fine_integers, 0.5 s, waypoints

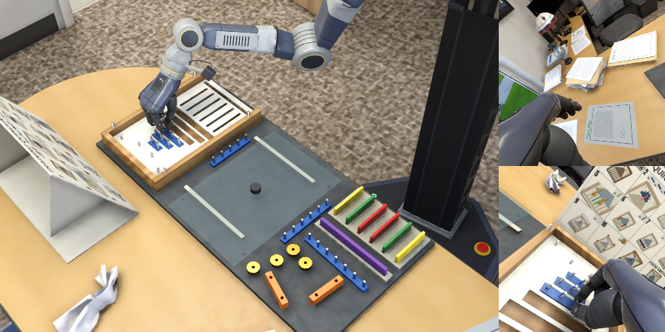R 414 -553 48, 3 1 -100, 98 -20 3, 0, tips 16 38 125, 17 54 126, 6 44 65, -10 42 57, -22 41 53. L 371 333 413, 0 0 -100, -100 0 0, 96, tips 15 12 123, 21 -106 124, 4 -106 125, -13 -107 122, -28 -104 102. Base. Camera 1179 298 1189, -52 -40 -76, -58 82 -4
41402,-55309,4818,24216,19809,440,0,1559,3826,12495,1696,5423,12629,632,4430,6476,-1025,4219,5716,-2179,4128,5256,37059,33316,41350,22197,-22183,-17,9600,1502,1199,12309,2110,-10565,12424,400,-10619,12530,-1254,-10691,12154,-2814,-10436,10222,0,0,0

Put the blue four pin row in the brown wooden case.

41336,-55354,4560,24332,19869,799,0,1568,4020,12396,1698,5210,12524,628,4426,6513,-1052,4160,5773,-2131,4085,5292,37071,33335,41343,22186,-22171,-10,9600,1503,1198,12309,2110,-10565,12424,400,-10619,12530,-1254,-10691,12154,-2814,-10436,10222,-18,-2,3
